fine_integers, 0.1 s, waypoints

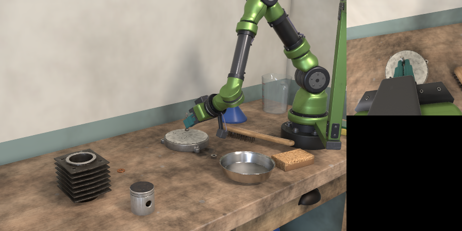R 386 76 78, 62 -53 -58, -65 -76 0, 7. Camera 250 1325 509, 14 -94 -31, -99 -14 -2
38578,7637,7751,23873,-8809,12263,657

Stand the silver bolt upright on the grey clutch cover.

38585,7638,7719,23807,-8733,12378,0
